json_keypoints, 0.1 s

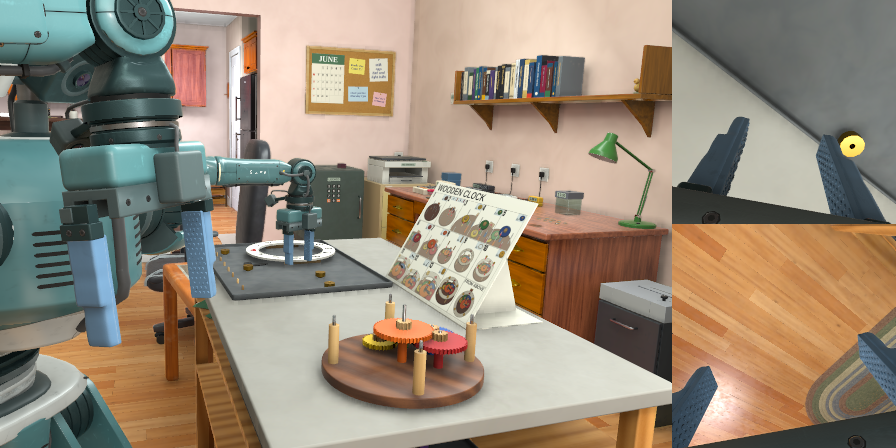R 363 -200 282, 12 0 -99, 0 100 0, 110. L 81 711 94, 0 0 -100, 37 93 0, 54. Base. Camera 637 -559 424, -34 93 -17, 94 35 3
{"right": {"points": [348.4, -199.9, 401.5, 363.3, -264.5, 282.2, 363.2, -134.5, 282.6]}, "left": {"points": [80.9, 711.2, 213.6, 94.3, 745.2, 93.5, 67.0, 676.7, 93.7]}, "base": [0.0, 0.0, 0.000]}

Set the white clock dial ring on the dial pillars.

{"right": {"points": [348.6, -199.6, 401.8, 363.5, -264.3, 282.6, 363.3, -134.3, 283.0]}, "left": {"points": [65.7, 722.7, 198.6, 77.6, 757.3, 78.5, 53.3, 687.7, 78.7]}, "base": [-0.2, 0.0, 0.000]}
